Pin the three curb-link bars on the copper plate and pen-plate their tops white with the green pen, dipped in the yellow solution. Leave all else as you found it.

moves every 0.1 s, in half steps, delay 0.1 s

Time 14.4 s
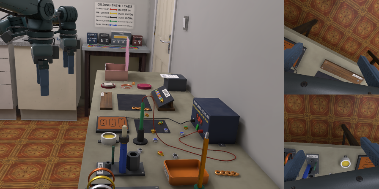C518 R431560443500600501461499592110e398492376 L428567531500600500460500591110e365528568

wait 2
R503498494500502498500
R508494487500504498500
R514490478503508496500
R517488471503510494500
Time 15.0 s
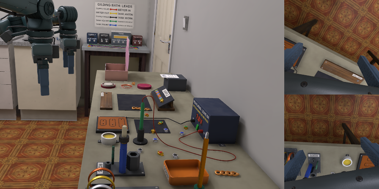C518 R432559441501600501463499593110e398493375 L428567531500600500460500591110e365528568

R519488463503512492500
R522486455503516492500e474508465
R524484447505518493500e471512460
R524484443508520491500e470522454
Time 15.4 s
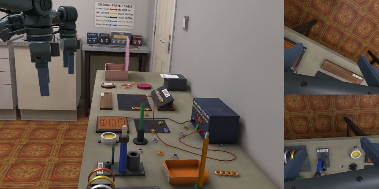C518 R437556432507600504473498596110e394495368 L428567531500600500460500591110e365528568

R525488437508522491500e470530450
R522492435508522491500e471538448
R520498434509522494500e473544448
R517504438511520494500e474552451
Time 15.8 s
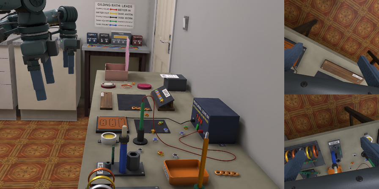C518 R442554418514599509489492599110e387501357 L428567531500600500460500591110e365528568

R516510442511520496500
R515516450513520496500
R515524460514516499500
R513530472514512499500e499580469
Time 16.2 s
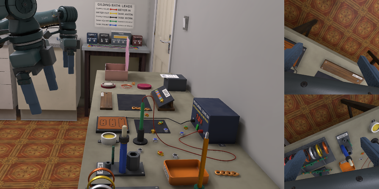C518 R446557406519597517504482598110e382515346 L428567531500600500460500591110e365528568

R515534486513510498500e510582479
R516536501512508500500e518580489
R518534515512504500500e529578499
R517532531510500500500e541574509
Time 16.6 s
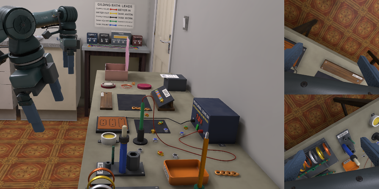C518 R449564403521594526510472595110e384533341 L428567531500600500460500591110e365528568

R518528546506496499500e547572519
R518522558505492497500e556564528
R520512569503490494500e558548537
R519502577501488492500e563532546
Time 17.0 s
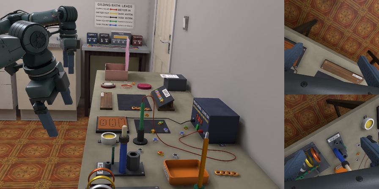C518 R453570414521593531506467594110e394548345 L428568531500600500460500591110e365527568

R514494582497486491500e562522550
R512488583496486489500e561514556
R510482583495486485500e558500559
R508476581493486482500e553488556
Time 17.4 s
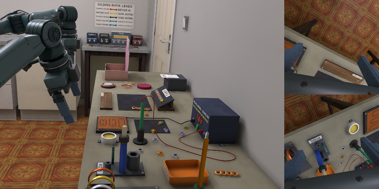C518 R457568432524592532494469595110e408554357 L428567531500600500460500591110e365527568

R503470576491486482500e550480560
R501466571489488482500e545476557
R498464567489490480500e539470556
R498464559489490480500e532464550
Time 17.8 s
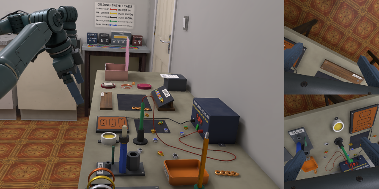C518 R457562449534590527481479596110e419550369 L428567531500600500460500591110e365528568

R497466552489492480500e524462547
R496468546489494482500e521462544
R495470540491494482500e515466539
R496472534493494484500e511470530
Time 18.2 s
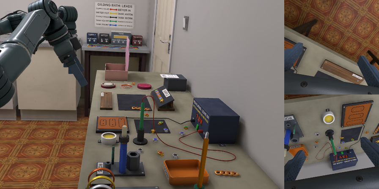C518 R457554460546586521473490596110e425542380 L428567531500600500460500591110e365528568

R495478526494496487500e507472528
R496482520494498489500e505476519
R496486513496498491500
R498490510
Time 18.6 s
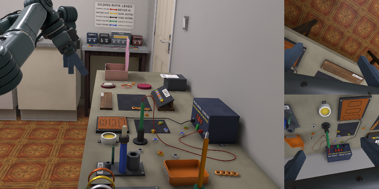C518 R456550465553583518470498595110e427536386 L428568531500600500460500591110e365528568

hold
hold
R501502496500500500460 L497498504
R510510477501504506460 L485494516501502496500
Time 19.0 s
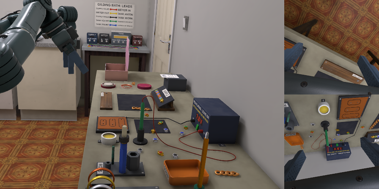C518 R456549466554582518470499595110e427535388 L428567531500600500460500591110e365528568

R522520457501510514460 L472486534502504490500
R534530435502516523460 L456478553504504487500
R543538418501520529463 L446472565505504485500
R546538411501522531500 L441470569505506483500
